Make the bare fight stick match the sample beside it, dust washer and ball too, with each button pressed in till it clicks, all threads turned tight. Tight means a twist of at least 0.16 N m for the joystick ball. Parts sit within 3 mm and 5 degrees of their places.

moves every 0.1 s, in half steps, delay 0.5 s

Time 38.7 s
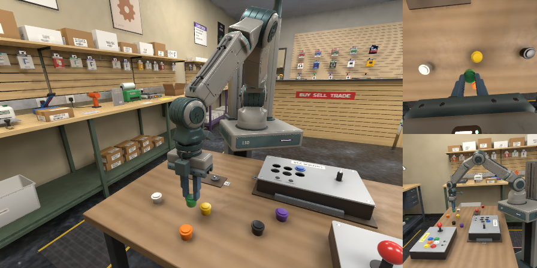C518 R491578357500600500588500453023e540466403

R614482537e561460546
R614482537
R614484537
R614484537
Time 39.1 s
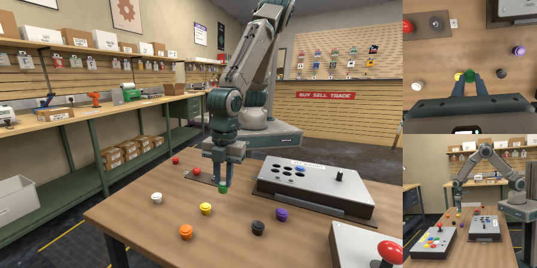C518 R514574365500600500588500453023e554454410

R614486537
R614488537
R612492535
R606496534
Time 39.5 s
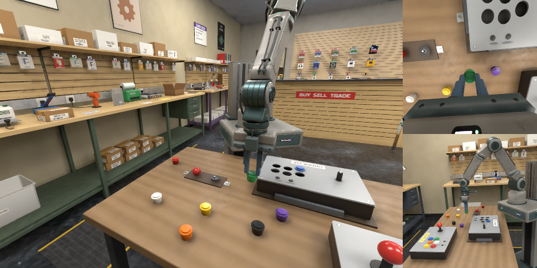C518 R537570372500600500588500453023e567446420

R594502530
R578510525500500498500
R553518517
R527522508
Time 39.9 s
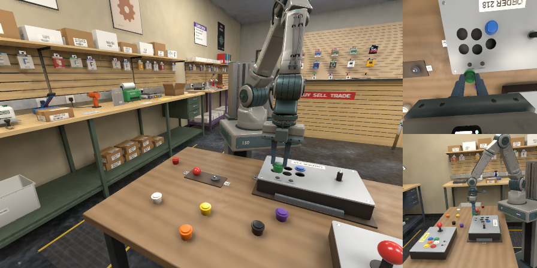C518 R559567380499600500588500453023e576440431

R508518504
R500510500
hold
hold
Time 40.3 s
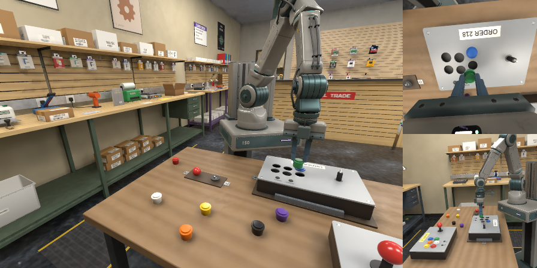C518 R577568386500600500588500453023e583439438

hold
hold
R500512502
R502524502
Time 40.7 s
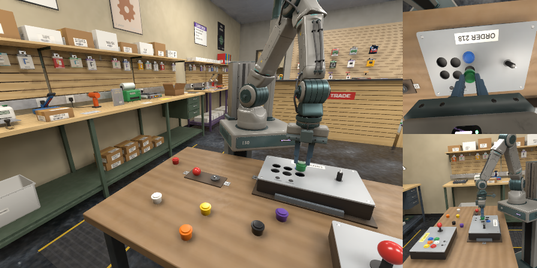C518 R579571387500600500588500453023e585440436

R502528500
R500524498
R500524500
R500528500
R500524500
R500520500
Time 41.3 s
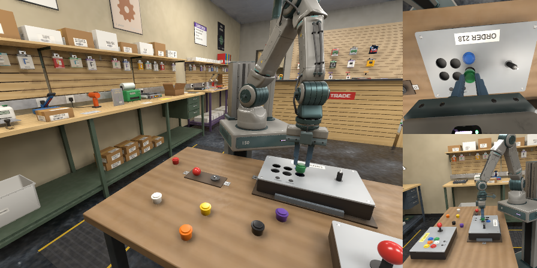C518 R579574387500600500588500453023e586441434

R498512500
R500512500
hold
R500510500
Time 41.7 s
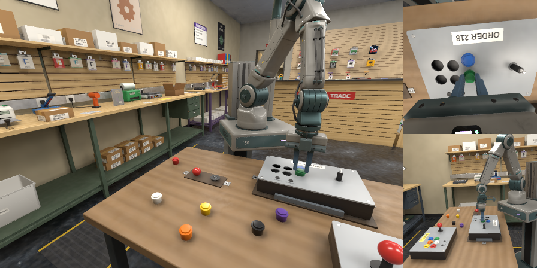C518 R579579387500600500588500453023e586444430

R500504500
R500500500
R500498500
hold
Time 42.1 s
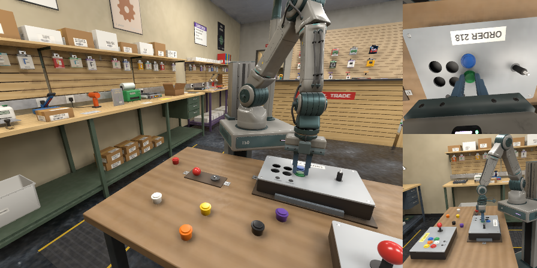C518 R579581387501600500588499453023e586444428

hold
R500498500500500500510
R500498500500500500507
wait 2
R500494500e510498507
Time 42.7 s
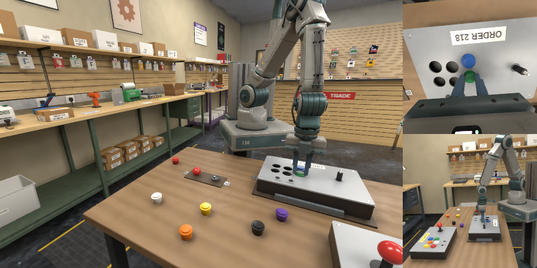C518 R579581387500600500588499453023e586444428

R498480500e509492517
R482470499e493486522
R454468497
R422474495
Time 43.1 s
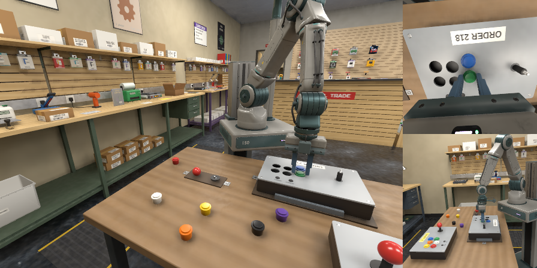C518 R579580387501600500588499453030e586444428

R397482490
R383490489
R379496489500500502500
R379500491
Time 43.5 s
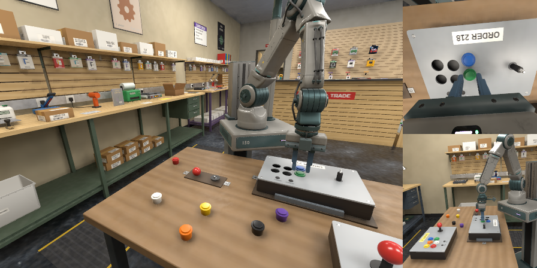C518 R578577387500600499588499453030e586443431

R379502491
R377504489
R379506489
R381508491
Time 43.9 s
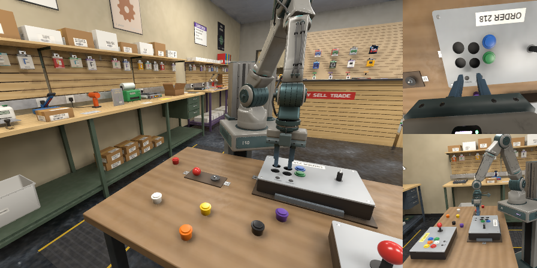C518 R560573385501600500588499453030e577441430

R379508491
R379508491
R379508491
R381510491e440536470
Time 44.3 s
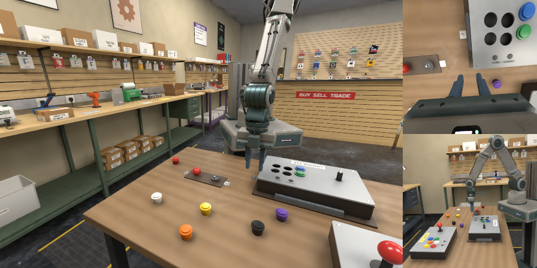C518 R536573382500600500588500453030e565443425

R379512489
R381512489
R381512491
R385514493
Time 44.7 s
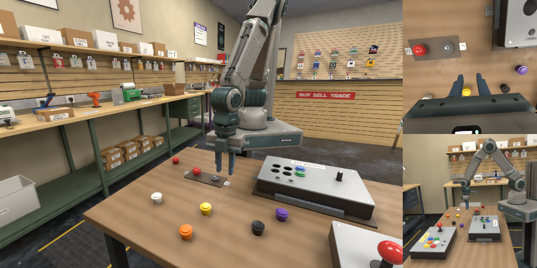C518 R512575380501600500588500453030e552448419

R391516491
R405518492
R421518493
R446520495
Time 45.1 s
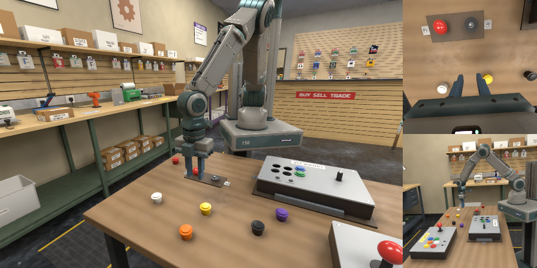C518 R488577378501600500588500453030e538456413

R472520498
R490518499
hold
hold
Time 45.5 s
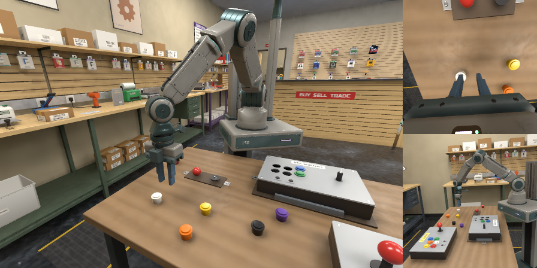C518 R466580376501600500588499453030e525465409

hold
hold
hold
R502510500500500500510
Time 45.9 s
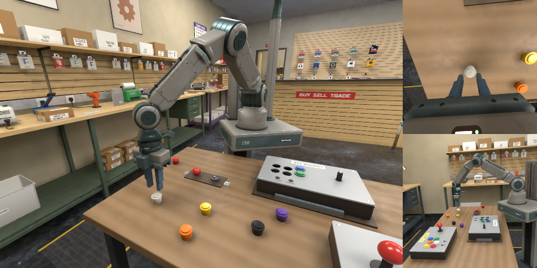C518 R459584375501600500588500453030e519471408

R502522500
R502528500
R500526498
R500520500
R500514500
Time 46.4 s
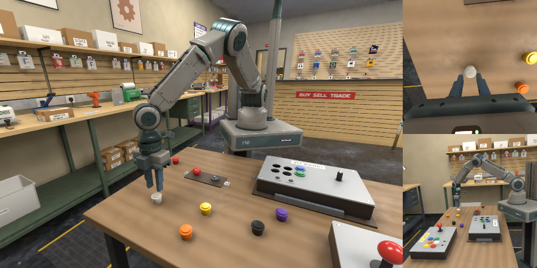C518 R458585375500600500588500453030e519471408

hold
hold
hold
R500500500500500500460
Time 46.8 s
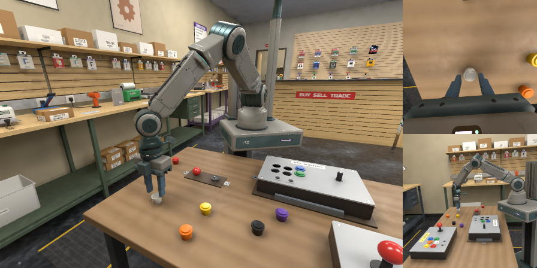C518 R459590375500600500588500453040e518474407

hold
hold
hold
R502494500
R506482500
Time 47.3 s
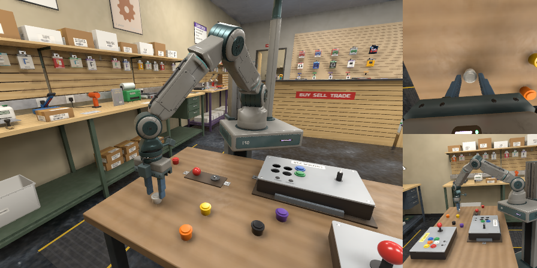C518 R459591375500600500588500453040e517475407

R518470501
R540464506
R567464508
R589464511e567444510
R603468512
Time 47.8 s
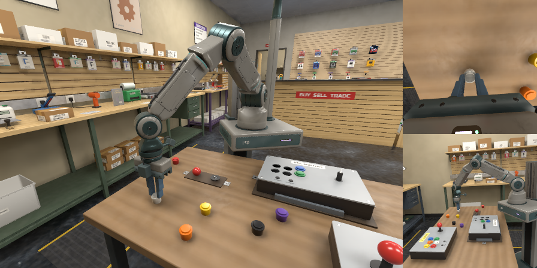C518 R459591375500600500588500453023e517474407

R609472511
R609476511
R609478511
R609480511
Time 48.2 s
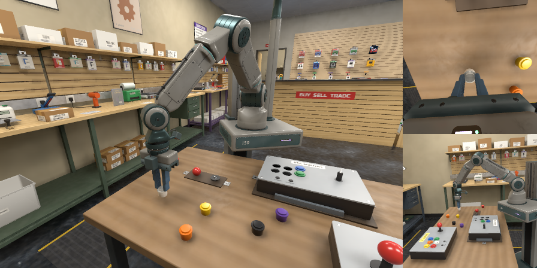C518 R466584376500600500588500453023e523467409

R609482511
R609484513
R609484511
R611484511
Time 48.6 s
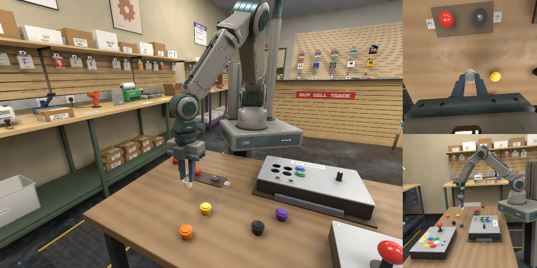C518 R487578378500600500588500453023e538456412

R611486511
R611486513
R609486513
R611488511e560482534
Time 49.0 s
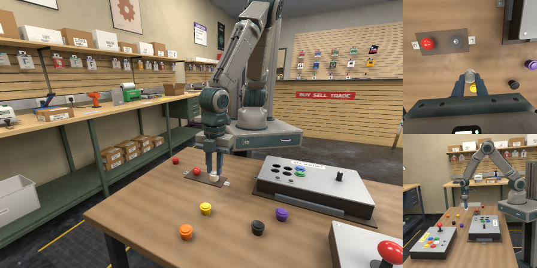C518 R509575381500600500588500453023e550448419

R611490511
R607492512
R601492512
R589498511
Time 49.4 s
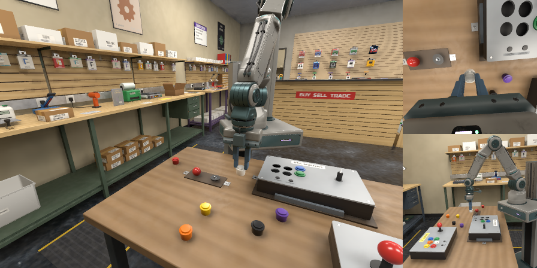C518 R531572384500600500588500453023e562442426

R575504507
R552510505
R528516502
R510516501
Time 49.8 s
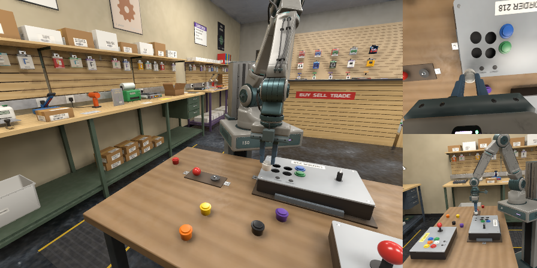C518 R553570387500600500588500453023e574439433

hold
hold
hold
R500500500
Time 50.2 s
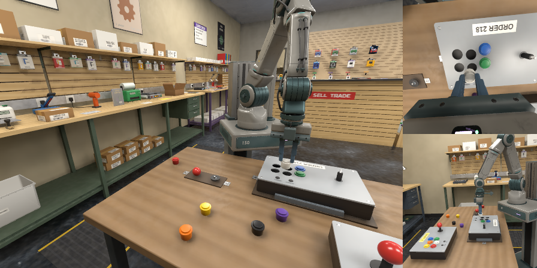C518 R568570388500600500588500453023e580438437

hold
hold
R500510500
R502520500
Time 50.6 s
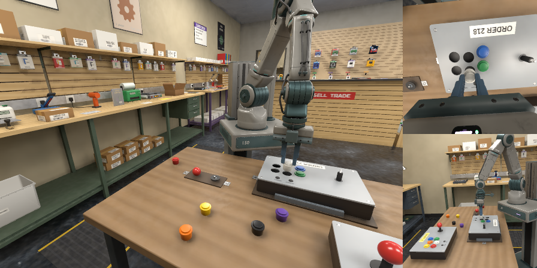C518 R569572389500600500588500453023e581439435

R502526500
R500524500
R500524500
R500526500
R500524500
R500520500
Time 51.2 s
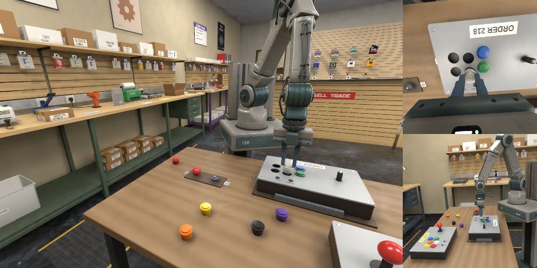C518 R570575389500600500588500453023e581440433

R500514500
R500514500
hold
R500512500
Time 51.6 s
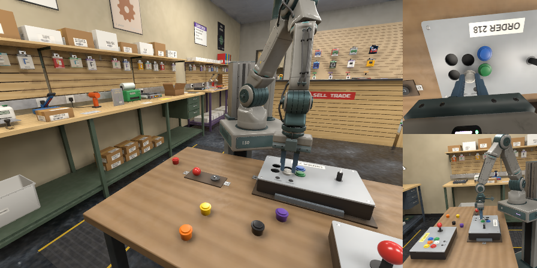C518 R570580389500600500588500453023e581443429

R500506500
R500500500
hold
R500498500
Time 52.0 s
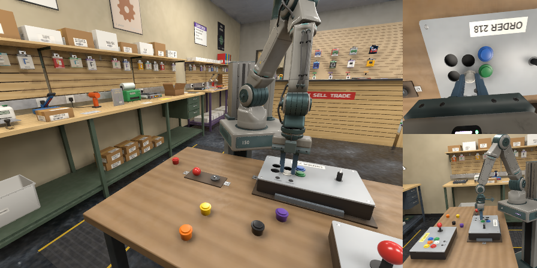C518 R569581389500600499588500453023e580443427

hold
hold
R500498500502500500510
R500498500502500500507
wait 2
R500494500
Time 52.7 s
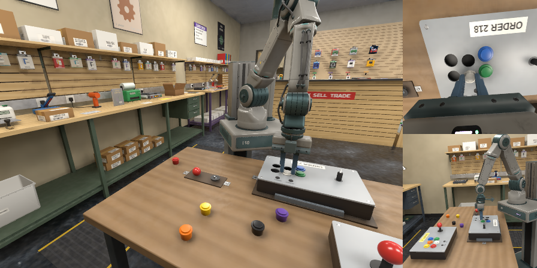C518 R569581389500600500588500453023e580443427

R498482500
R483474509
R459476523
R432482536
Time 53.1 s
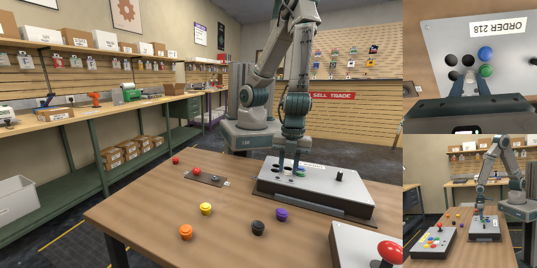C518 R569580389500600500588500453030e581443427

R411488546
R399494552
R397498554500500502500
R397500554
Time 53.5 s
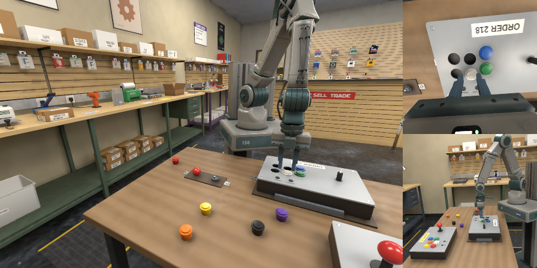C518 R567577390500600500588500453030e580442430

R397502554
R397504554
R395504554
R397504554
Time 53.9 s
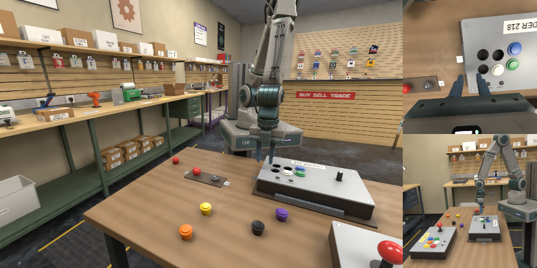C518 R550575399501600500588500453030e570438434

R397506554
R397506554e440510504
R397508554e440512504
R399508556e438514506
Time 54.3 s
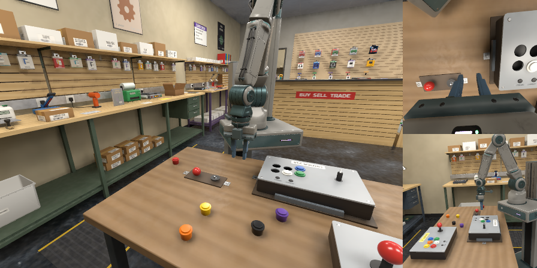C518 R529575409500600500588500453030e557437436

R397508554e434516508
R397508554e432518508
R397510554
R403512554
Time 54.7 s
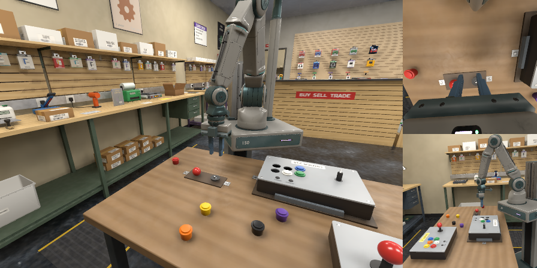C518 R509576420501600500588500453030e544438437

R409514550
R418514543
R432516536500500502500
R453520525
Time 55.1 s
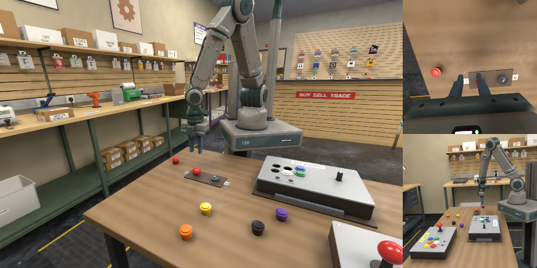C518 R488578430501600500588499453030e531441438

R477522513
R492516504
R500508500
R500502500
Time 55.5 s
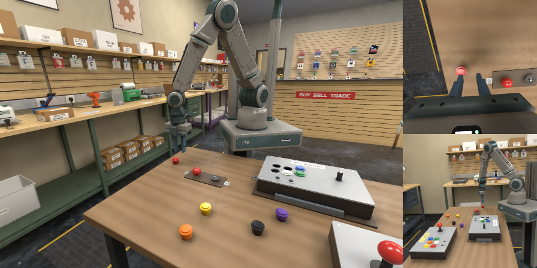C518 R470581440501600500588499453030e517446441

hold
hold
hold
R502510498500500500510
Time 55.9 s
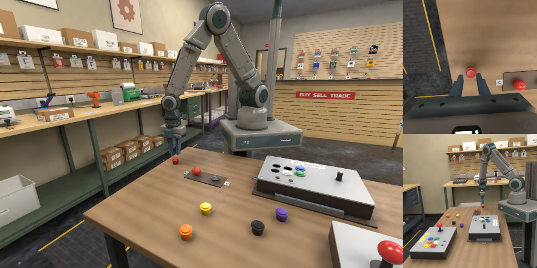C518 R465584442500600500588500453030e511450441

R504522496
R504528496
R502526498
R500520498
R500514500
hold
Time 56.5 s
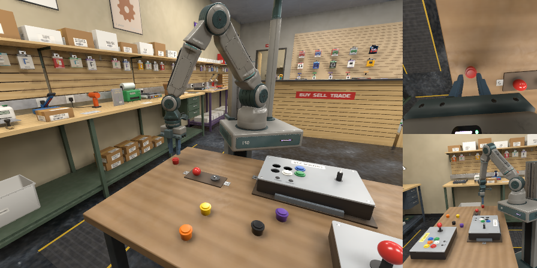C518 R466585442500600500588500453030e510450441

R500502500
R500500500
hold
hold
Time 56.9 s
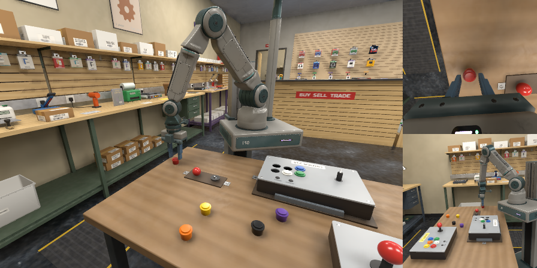C518 R466590441500600500588500453040e507453440

R500500500500500500460
hold
hold
hold
R502494498
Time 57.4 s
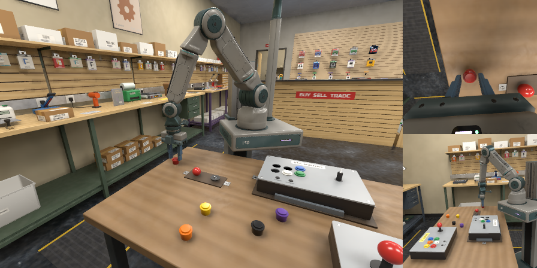C518 R466591441500600500588500453040e506454441

R508482496
R521472489
R543468479
R566468466
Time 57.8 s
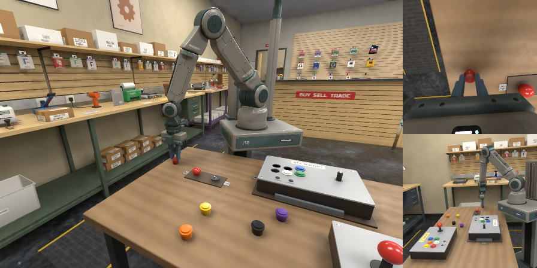C518 R466591441500600500588500453023e506454441

R586468457
R597470450
R601474448
R603476446
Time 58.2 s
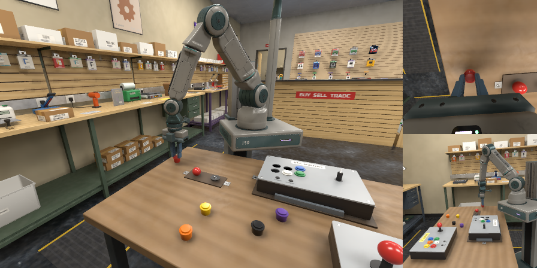C518 R469587440500600500588500453023e509452440

R603476448
R603478448
R603478448
R605480446
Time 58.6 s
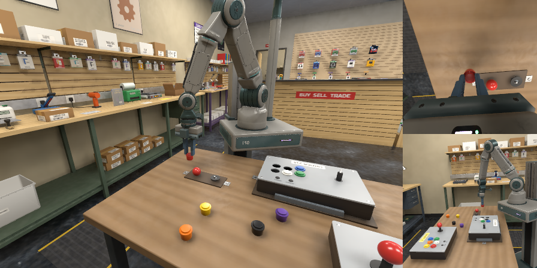C518 R486581432500600500588500453023e523444438

R605480446e578486503
R605482446e574488505
R603480446e569490510
R605482448500500498500e563494512
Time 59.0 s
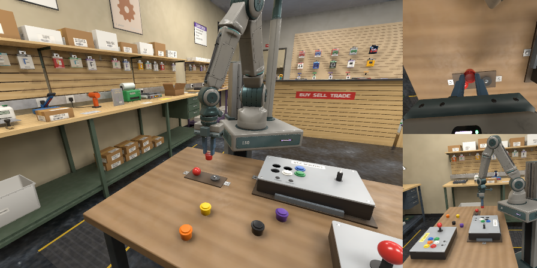C518 R506576421499600500588501453023e539439437

R605482448
R601486448
R595488450
R586496457
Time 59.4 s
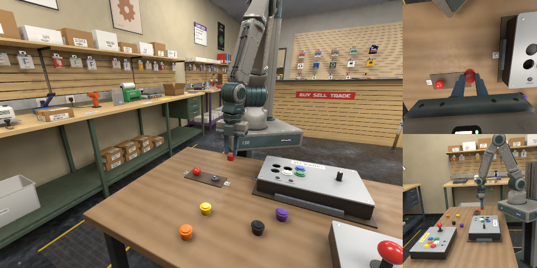C518 R527573411499600500588501453023e555436438

R572502464
R551508475
R525514486
R508514496
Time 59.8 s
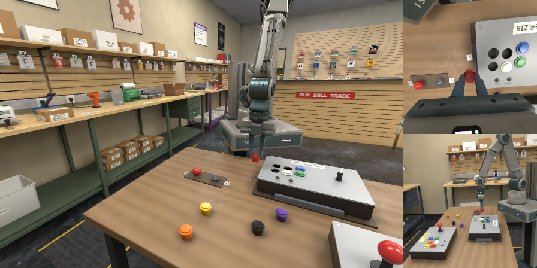C518 R548569401499600500588501453023e567435441

R502510498
hold
hold
hold
